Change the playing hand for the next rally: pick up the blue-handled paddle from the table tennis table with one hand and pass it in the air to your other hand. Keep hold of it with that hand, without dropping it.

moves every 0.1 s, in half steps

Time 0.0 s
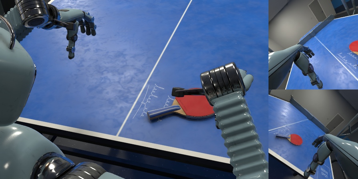C537 R544653430500600500534500594108t516523626i525655627m507655627r489656622l472656603e539643329 L450640498500600500466500406108t516477626i525345627m506345627r489344622l472344603e378640475

Rt500501500i500499500m500499500r500499500l500499501
R495510507503498501500t500508502i500488500m500488500r500488500l501493503
R490524519508494502500t500510502i500488500l500491503
R484542537514488504500t500510500i500488500m500488500r500488500l500488501
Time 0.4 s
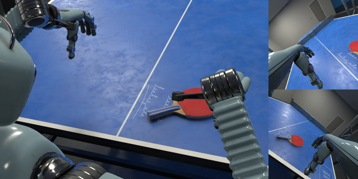C537 R542656434499600504531497595096t516531628i525644627m506644627r489645622l473647607e538645328 L450640498500600500466500406108t516477626i525345627m506345627r489344622l472344603e378640475

R478558554516484505500t500512500i500488500m500488500r500488500l500489499
R474564563516482505500t500510500i500488500m500488500r500488500l500489499
R470562570516482505500t500508499i500488500m500488500r500488500l500489500
R468558573514482504500t500506499i500490500m500489500r500490500l500494500
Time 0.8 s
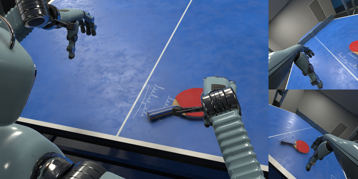C537 R536670449494599514518487598070t516542628i525628627m506629627r489629622l473631606e539650332 L450640498500600500466500406108t516477626i525345627m506345627r489344622l472344603e378640475

R465552577508482502500t500505499i500495500m500495500r500495500l500495500
R463546581505482502500t500510500i500497500m500497500r500497500l500496500
R464540582504482500500t500511500i500498500e515524579
R462536583500482500500t500504501i500495500m500497500e509542589
